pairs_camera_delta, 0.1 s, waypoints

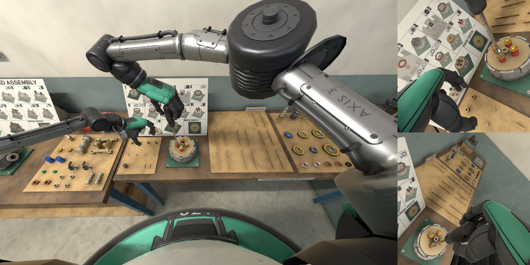R -105 -73 465, 1 63 78, 100 -3 1, 35, tips 15 22 124, 21 72 126, 3 72 126, -13 72 122, -28 74 109. L -239 23 597, 0 64 77, -56 64 -53, 60, tips 15 -9 124, 23 -84 126, 6 -84 125, -10 -41 66, -21 -39 59. Base. Head -3 51. Camera 595, 0 -62 -78

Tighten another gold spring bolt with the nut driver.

R: position x=+1 y=+0 z=+0 rotation rx=+0.0 ry=-1.1 rz=-1.4 grip=+1 thumb thumb_x=+0 thumb_y=+0 thumb_z=+0 index index_x=+0 index_y=+0 index_z=+0 middle middle_x=+0 middle_y=-1 middle_z=+0 ring ring_x=+0 ring_y=+1 ring_z=+0 little little_x=+0 little_y=+1 little_z=+0 | L: position x=+1 y=+0 z=-1 grip=-1 thumb thumb_x=+0 thumb_y=+0 thumb_z=+0 index index_x=+0 index_y=+0 index_z=+0 middle middle_x=+0 middle_y=+0 middle_z=+0 ring ring_x=+0 ring_y=+0 ring_z=+0 little little_x=+0 little_y=+0 little_z=+0 | base forward=+0 left=+0 turn_left=+0.0 | head pan=-0.1 tilt=-0.1
